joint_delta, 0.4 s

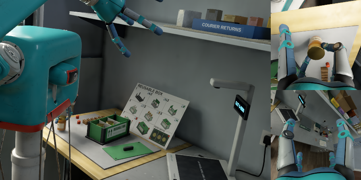R joints 44 90 10 120 104 -68 112, 409 -304 695, 75 51 -43, 54 -84 -4, 126, tips 0 -73 123, 72 0 123, 0 72 123, -72 0 123. L joints -54 7 47 117 -135 86 129, -70 541 90, 0 -1 -100, -100 0 0, 39, tips 0 26 122, 86 0 117, 0 -26 122, -87 0 116. Torso joints 549. Base. Camera 486 -1010 730, -10 96 -26, 98 14 12

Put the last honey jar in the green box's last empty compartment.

R499500501500500500500500 L450532575610593595549485t500486494i499500500m500520490r507500504
